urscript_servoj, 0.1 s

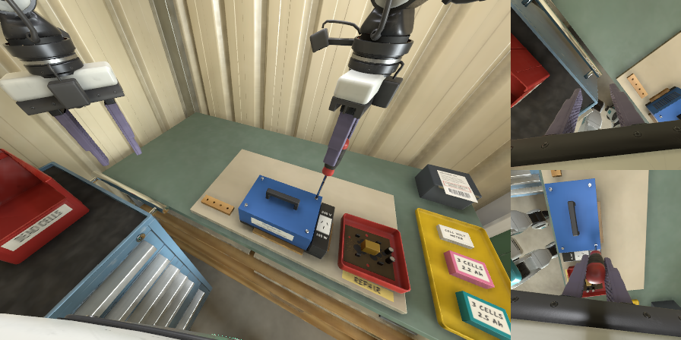R joints 139 20 -128 91 -44 78 171, 456 -119 259, 0 0 -100, 85 -53 0, 29. L joints 119 67 -94 106 -73 108 83, 400 350 256, 0 0 -100, 68 -74 0, 53. Torso joints 376. Base. Head 8 45. Camera 151 11 497, 70 10 -71, 14 -99 0
servoj([2.4324, 0.3534, -2.2408, 1.5883, -0.7642, 1.3611, 2.9908]) # right
rq_move(198) # right
servoj([2.0717, 1.1746, -1.6465, 1.8430, -1.2744, 1.8856, 1.4497]) # left
rq_move(148) # left
set_torso([0.376])
set_base([0.000, 0.000, 0.0000])
set_head([0.1383, 0.7868])

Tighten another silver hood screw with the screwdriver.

servoj([2.4048, 0.3771, -2.1828, 1.5787, -0.8038, 1.4037, 2.7634]) # right
rq_move(255) # right
set_base([0.000, 0.000, -0.0004])
